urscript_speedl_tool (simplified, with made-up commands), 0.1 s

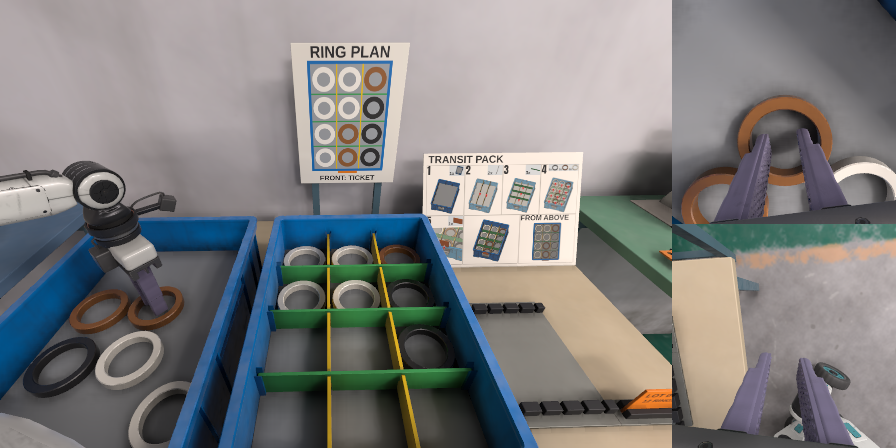R 520 337 -22, 0 100 0, -19 0 -98, 28. L -356 469 390, -1 100 0, 79 0 -61, 28. Base. Camera 1291, 0 58 81, 100 0 0

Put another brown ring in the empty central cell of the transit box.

right: speedl(in_tool([0.000, 0.000, 0.000, 0.00, 0.00, 0.00]), a=5)
right: rq_move(199)
left: speedl(in_tool([-0.002, 0.003, 0.007, -0.01, 0.05, -0.04]), a=5)
left: rq_move(198)
set_base([0.000, 0.000, 0.00])
